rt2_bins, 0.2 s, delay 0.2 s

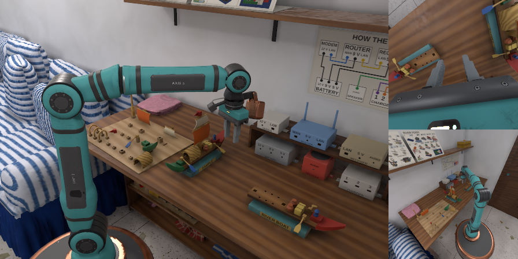R 511 -352 1035, -1 1 -100, 22 98 1, 40. Base. Camera -299 -938 1609, 63 61 -48, 69 -73 -1

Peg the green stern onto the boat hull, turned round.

0 125 167 125 128 127 165 163 128 128 128
